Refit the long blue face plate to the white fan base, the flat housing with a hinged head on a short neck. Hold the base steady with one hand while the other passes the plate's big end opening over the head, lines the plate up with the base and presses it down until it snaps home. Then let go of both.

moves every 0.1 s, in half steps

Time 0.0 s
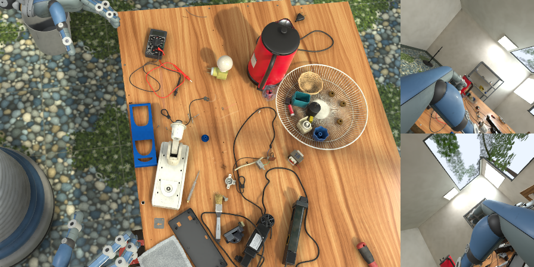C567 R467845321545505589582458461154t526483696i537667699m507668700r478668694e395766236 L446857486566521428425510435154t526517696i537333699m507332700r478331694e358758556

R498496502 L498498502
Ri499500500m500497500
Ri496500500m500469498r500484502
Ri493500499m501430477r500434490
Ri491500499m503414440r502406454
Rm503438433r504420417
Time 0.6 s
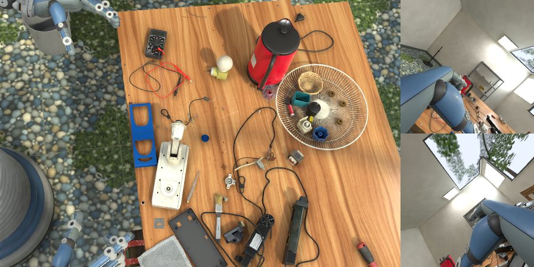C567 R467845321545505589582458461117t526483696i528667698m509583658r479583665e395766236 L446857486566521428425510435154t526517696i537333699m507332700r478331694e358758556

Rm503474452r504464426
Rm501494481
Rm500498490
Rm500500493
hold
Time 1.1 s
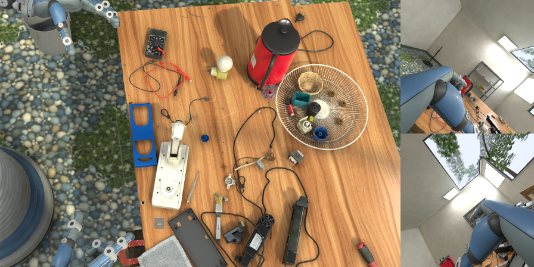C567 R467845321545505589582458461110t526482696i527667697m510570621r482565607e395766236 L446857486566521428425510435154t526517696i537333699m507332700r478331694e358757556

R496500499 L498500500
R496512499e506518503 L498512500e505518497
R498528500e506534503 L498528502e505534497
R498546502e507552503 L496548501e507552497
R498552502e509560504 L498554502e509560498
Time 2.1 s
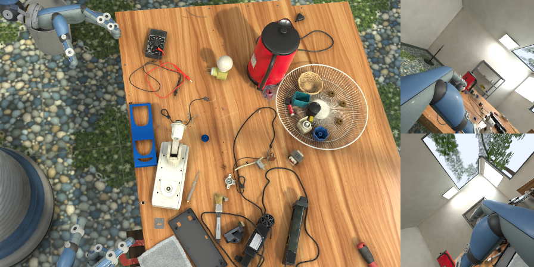C567 R467864321545505589582458461111t526482696i527667697m511570620r482565607e396783236 L446875486566521428425510435154t526517696i537333699m507332700r478331694e359775556

R498546500e504552503 L500546502e503550496
R498536500e500542502 L498536502e498540498
R496518499
L496504499
R498494502
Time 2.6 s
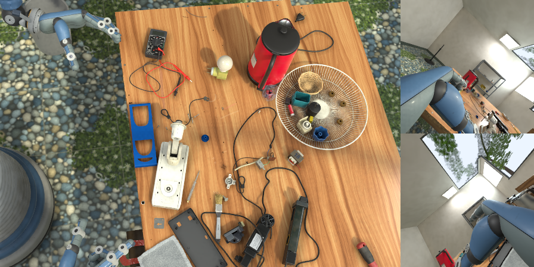C567 R467870320545504589582458461111t526482696i527667697m511570620r482565607e395791236 L446881486566521428425510435154t526517696i537333699m507332700r478331694e358782556

hold
hold
hold
L498498502
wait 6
R505498507497500504500t500506502i500486502 L504498491506502501500t500494502i500506501m500507500r500507500
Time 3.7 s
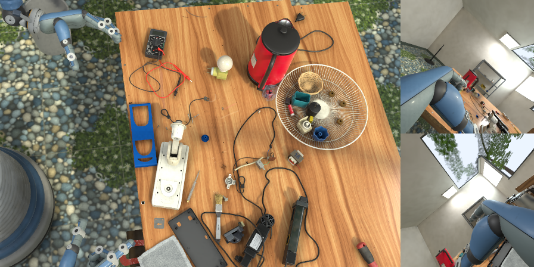C567 R467870321545505589582458461110t526482696i527666698m511570620r482565607e395791236 L446882486566521428425510435154t526517696i537333699m507332700r478332694e358782556

R514500515493500507500t500511502i500481502 L512498480513502505500t500489502i500512501m500512500r500512500
R526504525490500512500t500511501i500483501 L524500460523502506500t500489501i500513501m500512500r500512500
R533510533485502516500t500512500i500494500 L532504447533502508500t500488500i500512500m500512500r500512500
R538514538485502517500t500510500i500498500 L534506437540498505500t500490500i500511500m500512500r500512500
R536516537485502517500t500504501i500494501m500500499r500500499 L532506435542496502500t500489500i500511500m500512500r500512500
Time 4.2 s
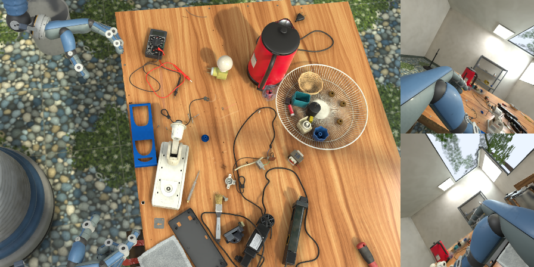C567 R475874327544518588586464464082t527500698i527647700m511570620r482565607e399784241 L453884476564541435424521439120t527499698i537354700m507353699r478352694e368775546

R534516537485500516500t500515502i501481501m500500495r500500496 L528508436540492501500t500488500i500511500m500512500r500512500
R532516536485500516500t500502500i500497500m500500499r500500499 L526510436541490499500t500489500i500510500m500511500r500511500
R532518536483502515500t500513500i500491500m500500498r500500497 L524512435538490501500t500491500i500504500m500505500r500505500
R532520536483502515500t500495498i499512499m500500503r500500502 L527514434538488501500t500497500i500503500m500504500r500504500
R533524539483502515500 L529516432538488503500t500498500
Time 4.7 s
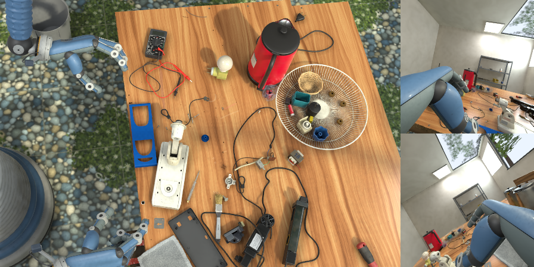C567 R482879334542531585590470467067t527510699i527636700m511570617r482565604e406777250 L459888464568558455428538442096t527486698i537364700m507364700r478363694e387772524

R535528541485502517500 L530520428540490505500t500495500i500505500m500503500
R539532544483502517500 L534522425539492511500t500499500i500501500m500501500
R541536544480502519500 L537526423536494517500t500492500i500505500m500503500
R542540547480502521500 L541528424532498522500t500501500i500498500m500499500
R542542547480502521500 L542528428527502527500m500499500
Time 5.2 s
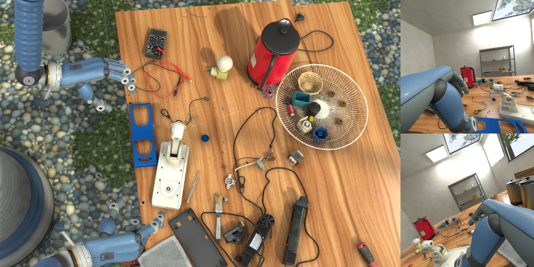C567 R493891345535550579594481470079t527503698i526646700m511570620r482565606e414771265 L469897446561577482426547451088t527481698i537368700m507367700r478365694e400770495

R543542543480502519500 L540528436522508533500i500497500
R539542540480502519500 L539526444516512535500
R536540535481504517500 L539526452511518537500
R535538533483504515500 L538524458510520536500
R533536529483502515500 L539526467510522534500
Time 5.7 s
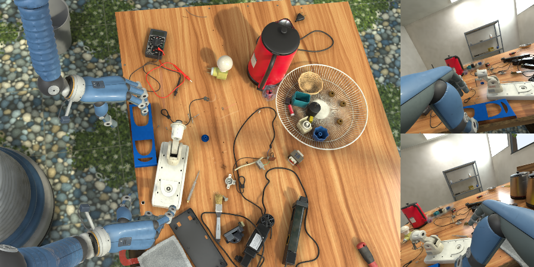C567 R502902353528564572595491471079t527503698i526646700m511570620r482565606e421768282 L477906433533594487410527465092t527484698i537366700m507366700r478365694e399760481

R534538525483502515500 L538526470510522532500
R534538523483502515500 L539530475510522532500
R536542523483502515500 L541530477511522528500
R537542521485502514500 L542532483510518522500
R536542517488502510500 L541534489507516516500
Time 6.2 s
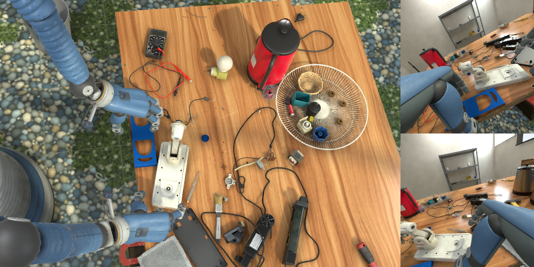C567 R510914358519575564596500472079t527503698i526646700m511570620r482565606e426768297 L485916427505600491402504483092t527484698i537366700m507366700r478365694e399757465

R528536511 L533530498505510507500
R521526508 L522522504502504500500
R509512504 L511510508
hold
hold
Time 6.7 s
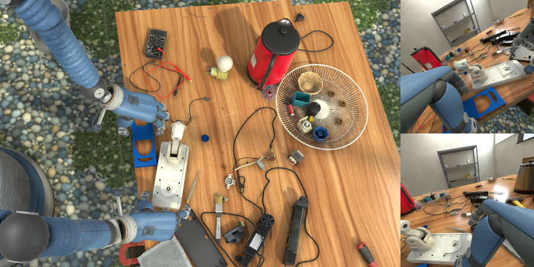C567 R514919359518576562596500471079t527503698i526646700m511570620r482565606e429773302 L489920426502600493401501486092t527484698i537366700m507366700r478365694e402762459

hold
R498498500
hold
hold
R496494501 L497496504
L495494505
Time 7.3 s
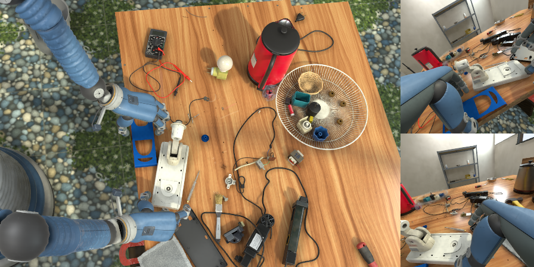C567 R514919359519576562596500471079t527503698i526646700m511570620r482565606e429773302 L489920427503600493401502486092t527484698i537366700m507366700r478365694e402762460

hold
hold
hold
R499504506498500500500 L500508502
R500514512 L502516502
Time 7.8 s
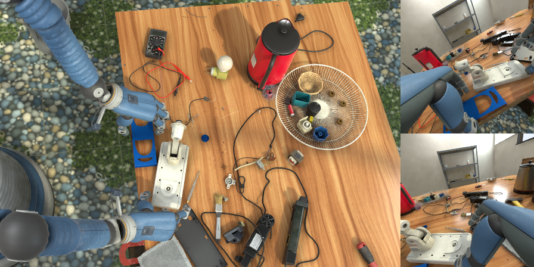C567 R514919359519576562596500471079t527503698i526646700m511570620r482565606e429773303 L489920427503600493401502486092t527484698i537366700m507366700r478365694e402762460

R499526516 L502528502
R499532516 L502532502500500500500
R500532512500502500500 L500534502
R498528510 L500532500
R497522506e511530518 L500522502
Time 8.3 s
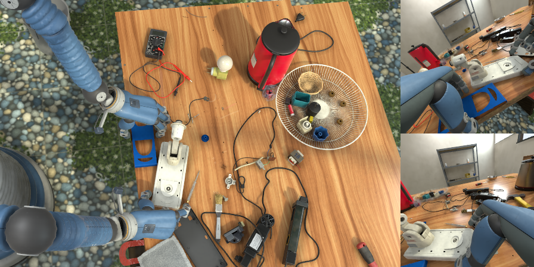C567 R515927362519577561596500470079t527503698i526646700m511570620r482565606e432779306 L490928427502600493401501486092t527484698i537366700m507366700r478365694e405769460

R497514504 L498516502
hold
hold
R498496502
hold
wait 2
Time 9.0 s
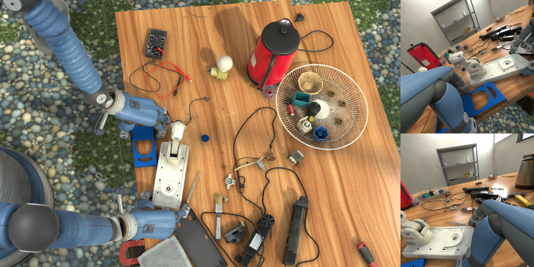C567 R514929362519577561595500470079t527503698i526646700m511570620r482565606e433781308 L490930427503600493401502486092t527484698i537366700m507366699r478365694e406771461

hold
R498494502 L496500501
hold
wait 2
Rt500507500i500495500 Lt500496500i500504500m500504500r500504500
Rt500508500i500494500 L496498501t500488500i500512500m500512500r500512500
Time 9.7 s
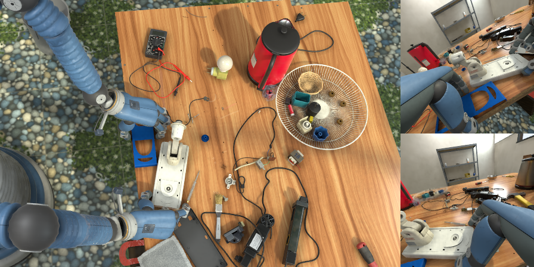C567 R515929362519577561595500470078t527504698i526645700m511570620r482565606e433781308 L490930427503600493401502486092t527484698i537366700m507366699r478366694e406771461

Ri500494500
Rt500501500i500494500 Lt500499500i500501500m500501500r500505500
Ri500494500 Lt500494499i500500499
Rt500504500i500497500 Lt500488498i500503499m500499499r500501500
Rt500511501i501493501m500500496r500500497 Lt500485498i500507499m500501499
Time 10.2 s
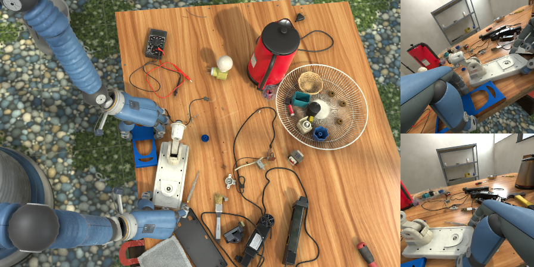C567 R515929362519577561595500470069t527509698i526638699m511570620r482565606e433781308 L490930427503600493401502486078t527476698i537372699m507372699r478374694e406771461

Rt500518500i501488500m500499495r500500495 Lt500485499i500510500m500505500
Rt500517500i501485500m500499495 Lm500506500
Rt500516500i501484500m500500495r500500495 Lm500505500
Rm500500495r500500495
Rm500500495
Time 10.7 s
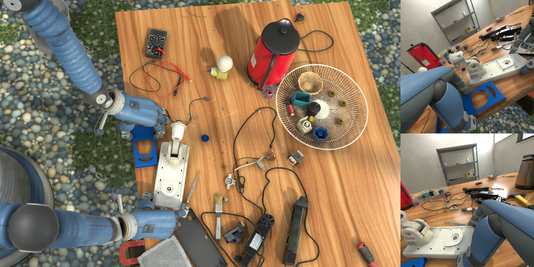C567 R515929362519577561595500470066t527512698i526638700m511570611r482565598e433781308 L490930427503600493401502486077t527476698i537373700m507373699r478374694e406771461

Rm500500495r500501496
Rm501500495r500501496
Rm501500495r500501496 Li500509499
Rm500501496r499501496 Lt500485498i500507499
hold
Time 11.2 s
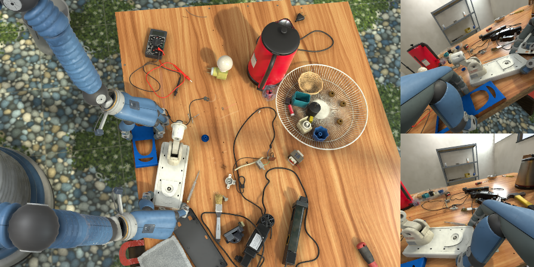C567 R515929362519577561595500470066t527512698i526638700m511570603r481566592e433781308 L490930427503600493401502486077t527476698i537373700m507373699r478374694e406771461

Rm500502498r500502498 Lt499485498
Lt498485498
hold
Rm500500499r500501499
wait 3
L498488510496500499500
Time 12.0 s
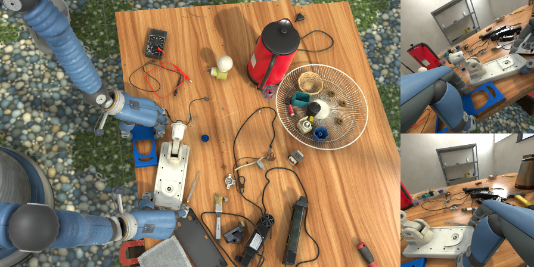C567 R515929362519577561595500470067t527512698i526638700m511572601r482569590e433781308 L490930427503600493401502486077t526476698i537373700m507373699r478374694e406771461

L499474518492500499500
L501458529483500495500
L502450531475498493500
R497496504 L502448533469498492500
L503450529465500491500
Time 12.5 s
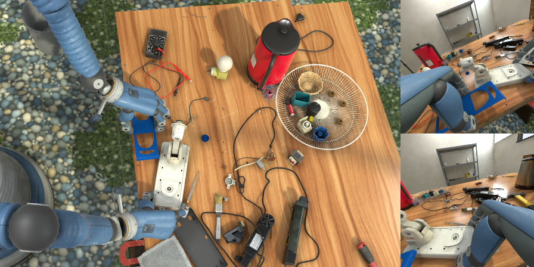C567 R514929362519577561595500470067t527512698i526638700m511572601r482569590e433781308 L491922431508598480401505485077t526476698i537373700m507373699r478373694e403770484

L501452529463500489500
L502452531461498489500
L502452533461498489500
L508450536460498486500
R498496500 L509450538458500486500
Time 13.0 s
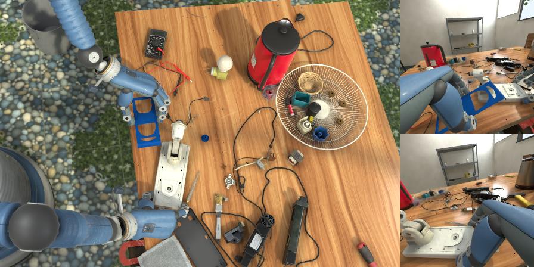C567 R515929363519577561595500470067t527512698i526638700m511572601r482569590e433781308 L492910436516587454402510483077t526476698i537373700m507373699r478373694e392783522

L515450541456498486500
L519452542456498486500
L517458540458498486500
L516464535462498487500
L515470531466496488500
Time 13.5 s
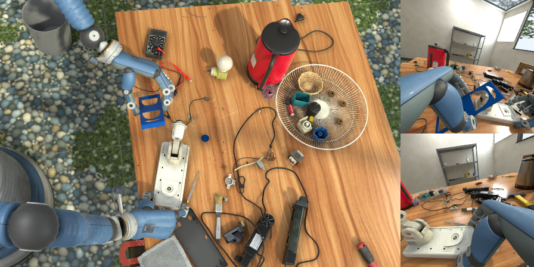C567 R515929363519577561595500470067t527512698i526638700m511572601r482569590e433781308 L496900442524569432403513480077t526476698i537373700m507373699r478373694e375810547

L516476525468496488500
L514482523469496490500
L512484521471498491500
L512486521474496489500
L511488516474496489500
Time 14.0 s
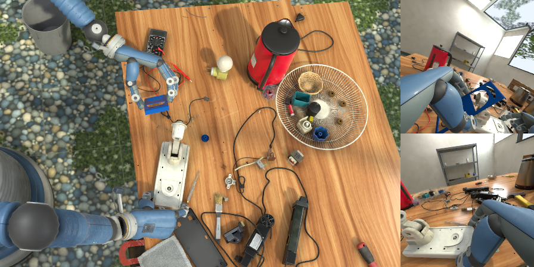C567 R515929363519577561595500470067t527512698i526638700m511572601r482569590e433781308 L501894447529549417404515476077t526476698i537373700m507373699r478373694e363837553

L511490516473496491500
L514490515473496491500
L514492513473496491500
L516496513471496491500
L521498510466496488500e475646414
